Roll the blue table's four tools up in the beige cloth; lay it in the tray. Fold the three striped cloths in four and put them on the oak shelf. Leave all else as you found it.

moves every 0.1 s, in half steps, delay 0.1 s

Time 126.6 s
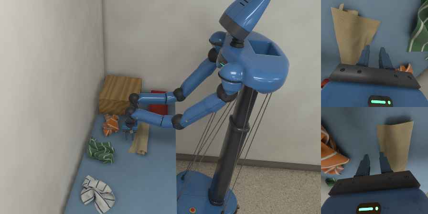C536 R479836653500600500600500495030e558775667 L476835613500600500400500505030e552773587

R522476483 L532460426
R523482481500500500507 L532466426500498500503
R521490479 L534476430500488500500
R519498480500500500514 L532486432499476498506
R519502480 L532490432499472498500
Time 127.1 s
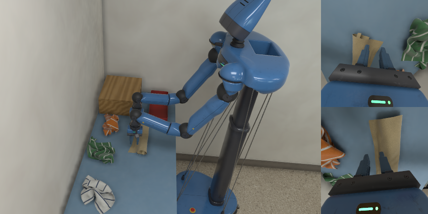C536 R485832648500600500600500495030e562778666 L484827595500600501400500499036e561780579

R519500478500500500520 L532490432500472500503
R520500477 L534490432498472501500
R520500475500500500507 L534490432498470499503
R518500476 L535492434499470498500
R518502476500500500507 L535494435500472500503
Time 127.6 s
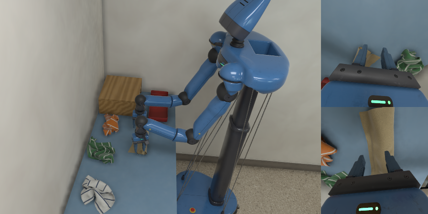C536 R490832641500600500600500495058e567780664 L494825574500600500405500468042e572786571

R517504474 L535496435500472500500
R517504472500498500506 L535496435499472498503
R518504470 L537496435499470498500
R518504470500500500507 L537496435498470501500
R516506470 L538498437498472501500
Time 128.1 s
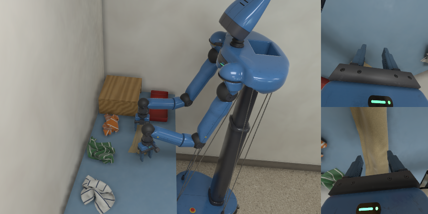C536 R495833633500600500600500495078e570781662 L504824556500600500418500443048e580789566

R515506473 L535498442500474500500
R509504483 L521500467499484498500
L507500490499494498503
hold
hold
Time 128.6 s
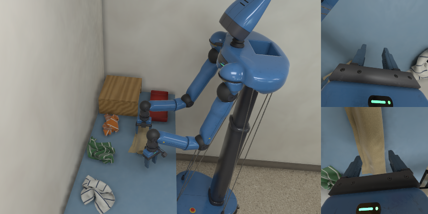C536 R497834629500600500600500495078e571781660 L509824548500600501426501433048e583789564

hold
hold
hold
hold
R502522499
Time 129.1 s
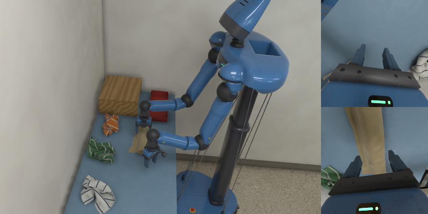C536 R497834629500600500600500495078e571781660 L509824548500600500426501433051e583789564

R504544499
R504548501
R502538501
R502530499
R502522499
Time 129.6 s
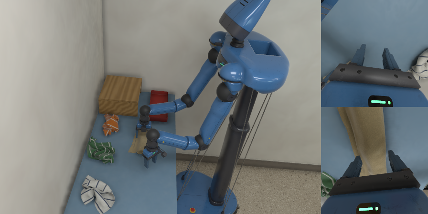C536 R498845629500600500600500495078e572782661 L509824548500600500426501433051e583789564

R500518500
R500516500
R500510500
R500506500
R500504500
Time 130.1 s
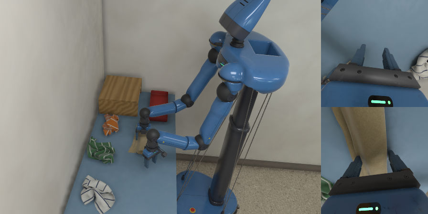C536 R498849629500600500600500495078e571782660 L509824548500600500426501433051e583789564

hold
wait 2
R502498499500500500497
R504498499
hold
hold
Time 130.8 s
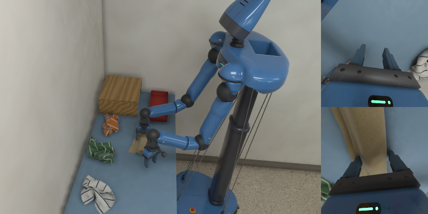C536 R498849629500600500600500495078e572782660 L509824548500600500426501433051e583789564

hold
R501500502500500500497
hold
R500500500500500500497
hold
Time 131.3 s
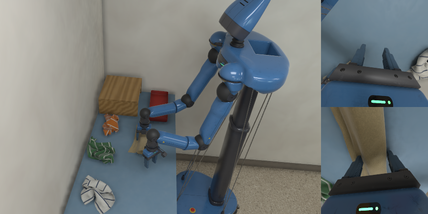C536 R498849629500600500600500495069e572782660 L509824548500600500426501433051e583789564

R500500500500500500497
hold
R500498500500500500497
hold
R500500500500500500497
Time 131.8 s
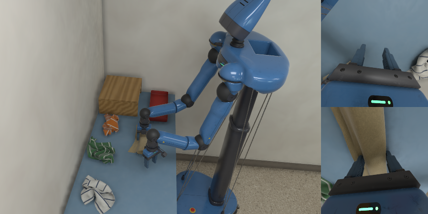C536 R498849629500600500600500495063e572782660 L509824548500600500426501433051e583789564

hold
R500500500500500500497
hold
R502498499500500500497
hold
